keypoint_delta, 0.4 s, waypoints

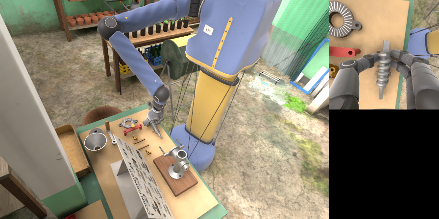R 14 1066 892, -13 97 19, 84 0 54, 27, tips 0 -24 176, 15 26 178, -15 24 177. Base. Camera 1964, 7 72 69, 100 -9 0

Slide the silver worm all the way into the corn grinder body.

R500501500496500497504501502t500498500i500502500m500503500 B500500500
